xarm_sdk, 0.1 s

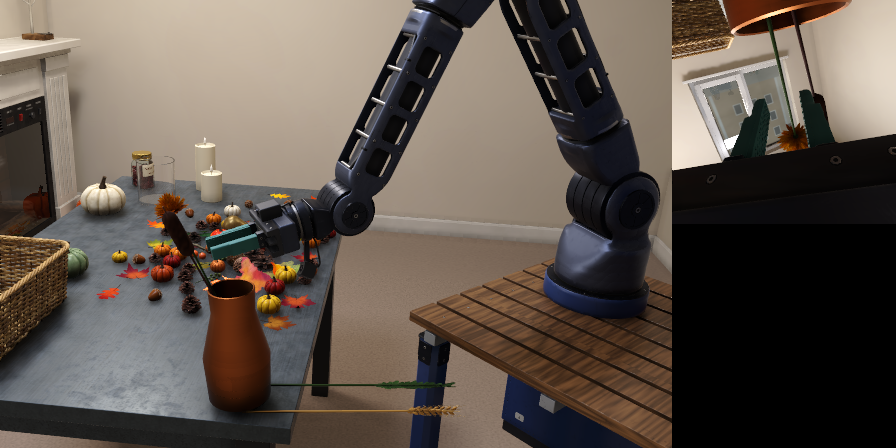R 401 642 268, 30 93 -22, -95 31 1, 32. Camera -481 1147 676, 72 -61 -34, -63 -77 5
arm.set_servo_cartesian([400.7, 642.1, 268.2, 177.1, 77.1, -111.1])
arm.set_gripper_position(246)

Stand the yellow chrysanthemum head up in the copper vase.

arm.set_servo_cartesian([392.8, 619.3, 274.0, 177.1, 77.1, -111.1])
